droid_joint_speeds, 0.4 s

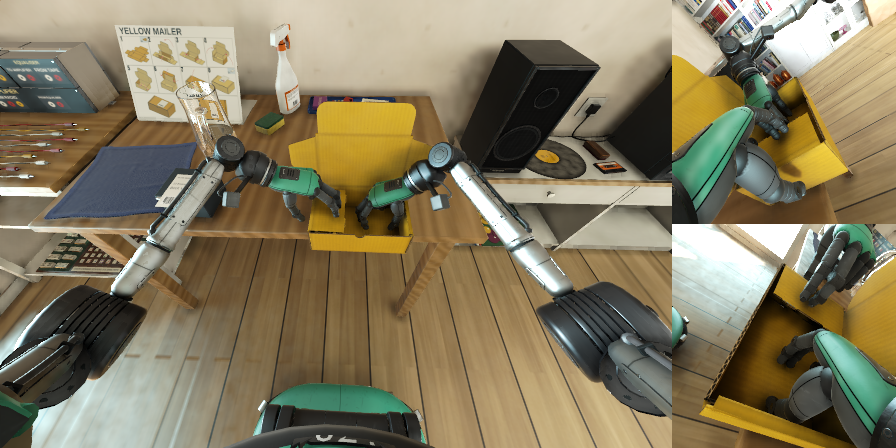R joints 48 22 -36 75 72 -81 -58, 531 -80 768, -6 2 -100, 9 100 2, 48, tips 16 16 124, 24 77 125, 6 80 125, -10 40 66, -22 39 59. L joints 41 26 -27 85 85 -79 -64, 514 69 822, 0 -31 -95, -4 95 -31, 69, tips 15 -5 124, 24 -90 125, 7 -88 125, -10 -41 66, -22 -39 59. Torso joints 218. Base. Head 3 43. Camera 145 4 1261, 61 4 -79, 5 -100 -1

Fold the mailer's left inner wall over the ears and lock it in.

[0.00, 0.00, 0.00, 0.00, -0.01, 0.00, 0.01, 0.71, 0.005, 0.033, -0.006, -0.001, -0.013, -0.001, -0.001, -0.029, -0.007, 0.000, 0.000, -0.006, 0.002, 0.000, -0.007, 0.01, -0.01, -0.01, -0.02, 0.00, -0.01, -0.04, 0.28, 0.000, 0.000, 0.000, -0.003, 0.004, 0.000, 0.000, 0.000, 0.000, 0.000, 0.000, 0.000, 0.000, 0.000, 0.000, 0.000, 0.000, 0.000, 0.000, 0.00, 0.00]
